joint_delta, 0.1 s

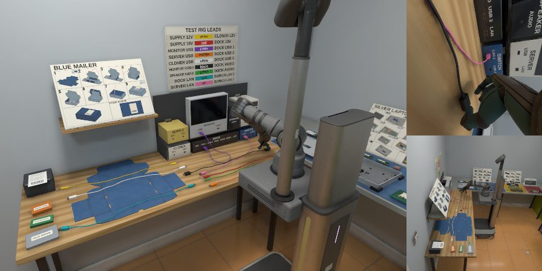R joints -24 68 -55 116 -21 -28 30, 457 -266 18, -8 -57 -82, 99 -14 0, 18, tips 14 18 90, 14 61 92, 5 36 62. Torso joints 579. Base. Camera -619 847 753, 79 -47 -40, -52 -86 -1

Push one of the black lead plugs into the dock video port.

R508534509481529497501499t500500500i500500500m500500499 B500500500
